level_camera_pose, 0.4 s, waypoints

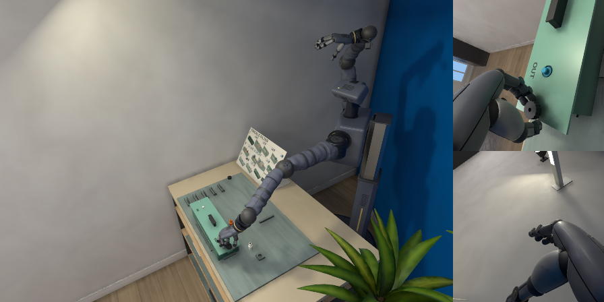R 492 393 1515, -62 73 29, -78 -60 -16, 96, tips 15 -12 123, 21 106 124, 4 106 125, -13 107 122, -28 104 102. L -98 1110 885, -6 97 -22, 96 0 -27, 31, tips 15 -22 125, 24 -67 125, 6 -69 126, -10 -40 59, -22 -40 54. Base. Camera 1219, -5 53 84, 100 10 0
R623598629438573529422440484096t500500500i500500500m500500500r500500500l500500500 L476778471494597478596500473031t500500500i500500500m500500500r500500500l500500500 B500500500

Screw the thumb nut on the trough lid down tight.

R623598629439573529421440485096 L475778471503600495590499544032t500501500i501496501r500499499 B499500500
